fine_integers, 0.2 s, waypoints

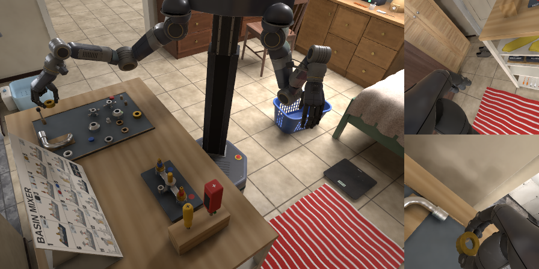R 396 -702 968, 0 0 -100, 69 -72 0, 32, tips 15 22 124, 24 69 126, 7 69 125, -10 43 56, -22 42 51. L 346 350 1017, 0 0 -100, -100 0 0, 96, tips 15 12 123, 21 -106 124, 4 -106 125, -13 -107 122, -28 -104 102. Base. Camera 1220 34 1693, -72 -7 -70, -13 99 4
39594,-70226,96801,-29120,-11766,-45,3227,1542,2186,12435,2398,6893,12554,680,6934,12489,-1031,4262,5601,-2199,4203,5073,34645,34965,101669,-22204,22187,-38,9600,1503,1199,12308,2111,-10566,12424,401,-10619,12530,-1255,-10691,12154,-2815,-10436,10223,0,0,0

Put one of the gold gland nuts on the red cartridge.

39606,-70240,96840,-29126,-11771,-43,1778,1783,4383,11838,2245,5811,12298,631,5822,12109,-1070,4301,5608,-2166,4220,5039,34627,34940,101687,-22203,22187,-35,9600,1501,1196,12309,2112,-10564,12424,401,-10618,12530,-1257,-10691,12154,-2816,-10435,10223,50,99,-17
